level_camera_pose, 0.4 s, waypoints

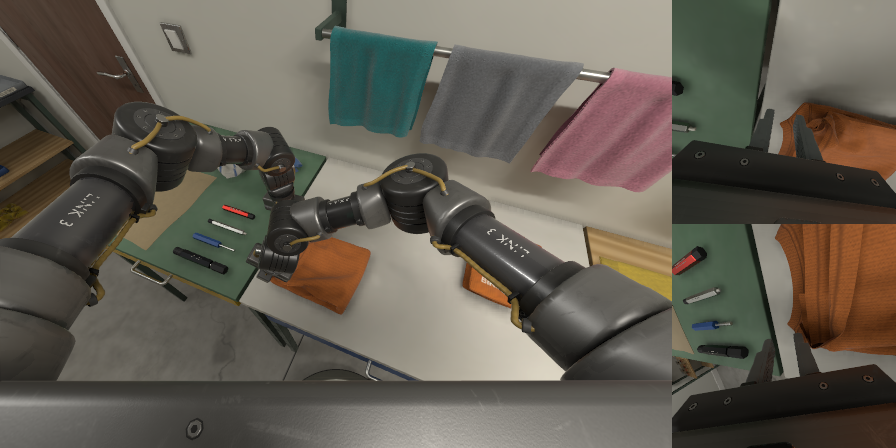R -189 657 320, -35 89 28, 85 43 -29, 28. L -141 664 473, 3 100 -5, 93 -5 -36, 28. Base. Head 0 54. Camera 1557, 0 81 58, 100 0 0
R453664330465589528585543471028 L465666368503600495593495464028 B500500500 E500500

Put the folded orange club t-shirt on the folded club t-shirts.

R457657327470592526587537469028 L469658367507600494593491464028
